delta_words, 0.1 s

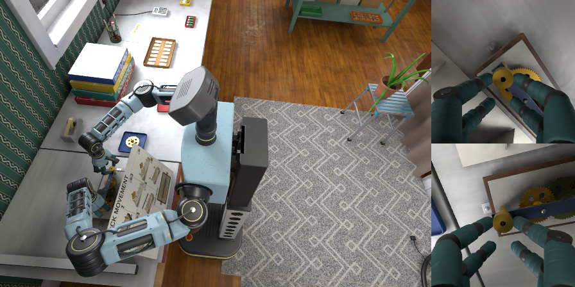R -439 1074 511, 0 100 0, -28 0 -96, 22, tips 19 -19 131, 19 19 131, -19 18 131, -19 -18 131. L -424 1073 317, 0 100 0, -73 0 68, 22, tips 19 19 132, 19 -20 131, -19 -18 131, -19 17 131. Base. Camera 1166, 6 85 53, 100 -7 0

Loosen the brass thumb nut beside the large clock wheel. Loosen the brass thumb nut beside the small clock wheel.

R left 1 down 1 tipaway 0 close 17t500511496i500483494m500484494r500516493 L right 0 ccw 1 close 16t500487495i500517494m500515494r500484493 B500500500
